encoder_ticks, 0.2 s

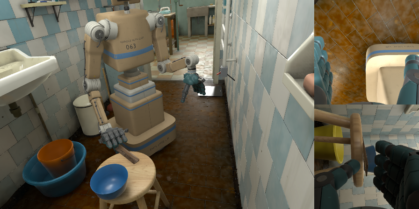R joints -6 15 59 18 53 2, 460 -438 450, 97 -18 14, -13 3 99, 29, tips 0 -27 180, 43 27 183, 14 27 183, -14 27 183, -43 27 183. L joints 9 4 114 4 -115 94, 399 241 485, -3 0 -100, 0 -100 0, 156, tips 0 97 180, 43 -93 183, 14 -93 183, -14 -93 183, -43 -93 183. Torso joints 264. Camera 1280 -767 1142, -70 54 -47, 65 76 -10
1975,2213,2718,2251,2648,2069,29,0,-27,180,43,27,183,14,27,183,-14,27,183,-43,27,183,2151,2089,3342,2091,739,3120,156,0,97,180,43,-93,183,14,-93,183,-14,-93,183,-43,-93,183,264

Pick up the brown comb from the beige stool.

1979,2215,2716,2253,2646,2070,21,0,-24,180,43,22,183,14,22,183,-14,22,183,-43,22,183,2151,2089,3342,2091,739,3120,156,0,97,180,43,-93,183,14,-93,183,-14,-93,183,-43,-93,183,264
